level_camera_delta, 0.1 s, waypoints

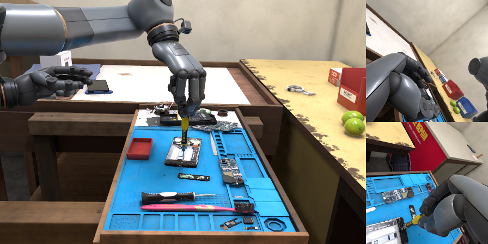R 13 222 659, -1 100 -3, 61 -2 -79, 4, tips 16 35 123, 24 57 125, 6 54 125, -14 43 56. L -221 193 743, 100 2 -5, -6 5 -100, 43, tips 17 -17 124, 26 -76 125, 6 -76 125, -13 -40 67. Camera 353, 1 36 93, 100 -3 0

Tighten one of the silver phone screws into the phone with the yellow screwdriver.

R500499499500457500496t501511496i500494498m500495498r500500500 L500500499501500500499t500500500i500500500m500500500r500500500
